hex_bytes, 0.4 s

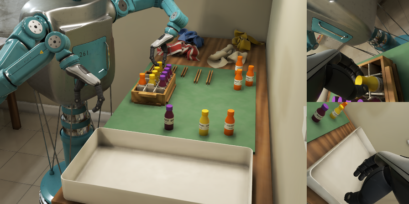R -212 560 1059, -8 97 -25, 96 0 -29, 42, tips 15 18 124, 21 75 126, 4 75 126. L 32 634 1645, 7 97 -25, 94 2 35, 18, tips 16 -31 124, 21 -65 125, 4 -63 125. Base. Camera 1560, 0 46 89, 100 0 0

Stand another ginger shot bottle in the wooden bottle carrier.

8008008008008008008F380080080080080080080080080081280384B7FD8007F2F8180782C8108007EF7FE7FE7F4806800800800
